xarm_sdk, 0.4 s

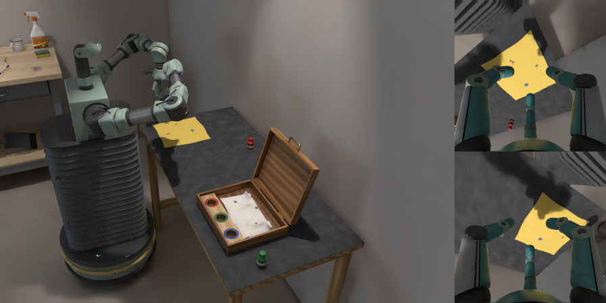R 418 -117 210, 0 0 -100, 0 100 0, 60, tips 0 -38 147, 33 19 146, -33 19 146. L 418 123 209, 0 -1 -100, 0 100 -1, 61, tips 0 38 147, 33 -19 147, -33 -19 147. Base. Camera -55 -1877 1217, 33 76 -56, 92 -38 3
right.set_servo_cartesian([417.9, -116.9, 210.3, -180.0, -0.2, 180.0])
right.set_gripper_position(360)
right.move_thumb(0.0, -38.0, 146.8)
right.move_index(32.8, 19.4, 146.4)
right.move_middle(-33.2, 18.8, 146.3)
left.set_servo_cartesian([417.9, 122.9, 209.4, -179.7, -0.2, -179.9])
left.set_gripper_position(364)
left.move_thumb(0.0, 38.3, 146.6)
left.move_index(33.5, -19.5, 146.6)
left.move_middle(-33.4, -18.8, 146.9)
base.move(0.0, 0.0, 0.0)

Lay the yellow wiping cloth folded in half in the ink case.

right.set_servo_cartesian([417.4, -117.8, 210.4, -180.1, -0.2, 180.0])
right.set_gripper_position(361)
right.move_thumb(0.0, -37.8, 146.8)
right.move_index(33.4, 19.7, 146.3)
right.move_middle(-33.2, 19.0, 146.8)
left.set_servo_cartesian([417.4, 122.0, 209.8, -179.8, -0.2, -179.9])
left.set_gripper_position(362)
left.move_thumb(0.0, 38.1, 146.6)
left.move_index(34.0, -19.7, 146.5)
left.move_middle(-33.7, -19.2, 146.7)
base.move(1.9, 34.8, -0.2)
